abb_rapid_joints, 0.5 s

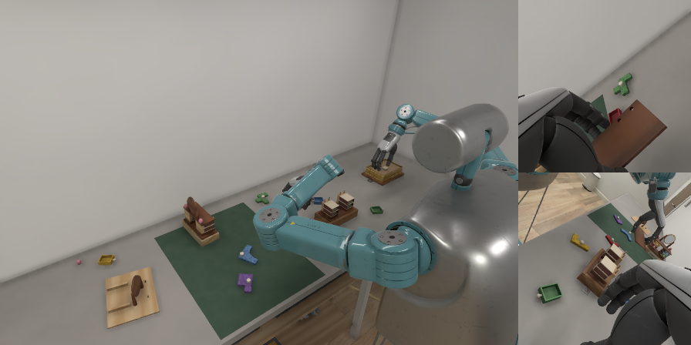R joints 97 61 -79 74 122 -88 -75, 520 -354 161, -1 0 -100, 1 100 0, 49, tips 15 15 124, 21 79 126, 4 79 125. L joints 86 23 -75 106 40 -101 84, 552 76 131, 2 0 -100, -98 -20 -2, 52, tips 14 -18 124, 21 -89 128, 4 -81 126. Torso joints 236. Base. Camera -166 763 844, 70 -50 -51, -58 -82 1
T_ROB_R: MoveAbsJ [96.7,61.0,-79.1,73.9,122.0,-87.6,-75.5], vmax, fine, tool0;
T_ROB_R: g_MoveTo 48.8;
T_ROB_R: Set_thumb [15.3,15.2,124.3];
T_ROB_R: Set_index [20.9,78.8,125.6];
T_ROB_R: Set_middle [3.9,79.1,125.5];
T_ROB_L: MoveAbsJ [86.1,22.9,-74.6,106.2,40.2,-101.2,83.6], vmax, fine, tool0;
T_ROB_L: g_MoveTo 51.9;
T_ROB_L: Set_thumb [14.1,-18.3,124.4];
T_ROB_L: Set_index [21.1,-89.1,127.7];
T_ROB_L: Set_middle [3.6,-81.4,126.0];
Set_torso [236.4];
Set_base [0.0,0.0,0.0];

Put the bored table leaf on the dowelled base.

T_ROB_R: MoveAbsJ [96.6,61.0,-79.1,73.9,122.1,-87.5,-75.5], vmax, fine, tool0;
T_ROB_R: g_MoveTo 48.7;
T_ROB_R: Set_thumb [15.3,15.3,124.3];
T_ROB_R: Set_index [20.9,78.9,125.6];
T_ROB_R: Set_middle [4.0,79.1,125.4];
T_ROB_L: MoveAbsJ [88.9,3.7,-78.0,95.3,39.6,-99.7,83.0], vmax, fine, tool0;
T_ROB_L: g_MoveTo 37.0;
T_ROB_L: Set_thumb [13.8,-29.4,122.5];
T_ROB_L: Set_middle [4.6,-69.4,123.0];
Set_torso [237.2];
